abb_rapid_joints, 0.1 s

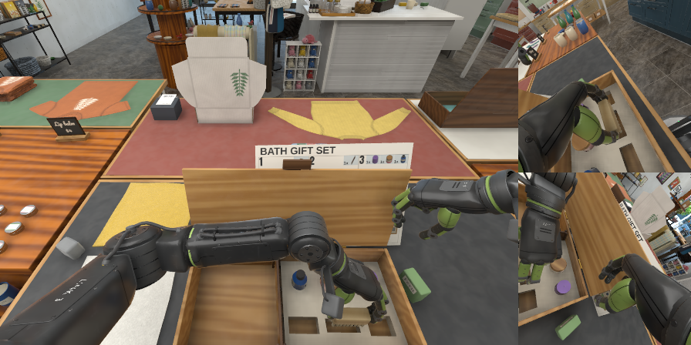R joints 84 90 -83 123 99 -54 -15, 381 -311 232, 1 1 -100, 71 70 1, 30, tips 15 24 124, 24 70 126, 6 69 125, -10 40 66, -21 39 59. L joints 57 2 -81 99 68 -63 4, 261 -187 110, -22 0 -97, 0 100 0, 64, tips 15 -7 125, 24 -87 126, 6 -87 125, -10 -43 56, -22 -42 51. Torso joints 466. Base. Head 0 43. Camera 105 -3 640, 73 0 -68, 0 -100 0
T_ROB_R: MoveAbsJ [84.1,90.4,-83.3,123.4,99.1,-53.9,-14.6], vmax, fine, tool0;
T_ROB_R: g_MoveTo 30.5;
T_ROB_R: Set_thumb [14.8,24.1,124.4];
T_ROB_R: Set_index [24.1,69.8,125.5];
T_ROB_R: Set_middle [6.4,69.4,125.5];
T_ROB_R: Set_ring [-9.7,40.0,65.6];
T_ROB_R: Set_little [-21.1,39.0,59.2];
T_ROB_L: MoveAbsJ [56.7,1.9,-81.3,99.0,68.3,-63.4,3.9], vmax, fine, tool0;
T_ROB_L: g_MoveTo 64.3;
T_ROB_L: Set_thumb [15.3,-7.2,124.7];
T_ROB_L: Set_index [24.0,-86.5,125.7];
T_ROB_L: Set_middle [6.1,-86.6,125.2];
T_ROB_L: Set_ring [-9.8,-42.8,55.7];
T_ROB_L: Set_little [-22.0,-41.9,51.1];
Set_torso [465.9];
Set_base [0.0,0.0,0.0];
Set_head [0.0,42.9];

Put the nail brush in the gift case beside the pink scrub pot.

T_ROB_R: g_MoveTo 30.7;
T_ROB_R: Set_thumb [14.8,23.5,124.8];
T_ROB_R: Set_index [24.1,69.7,125.6];
T_ROB_R: Set_middle [6.4,69.3,125.5];
T_ROB_R: Set_ring [-9.7,40.0,65.7];
T_ROB_R: Set_little [-20.9,39.5,58.6];
T_ROB_L: MoveAbsJ [56.0,2.0,-81.8,98.5,67.9,-62.8,3.3], vmax, fine, tool0;
T_ROB_L: g_MoveTo 49.8;
T_ROB_L: Set_thumb [16.7,-33.3,121.6];
T_ROB_L: Set_index [23.5,-74.5,125.4];
T_ROB_L: Set_middle [6.4,-72.1,122.3];
T_ROB_L: Set_ring [-10.0,-42.1,56.2];
T_ROB_L: Set_little [-21.6,-41.9,51.3];
Set_base [0.1,0.1,0.0];
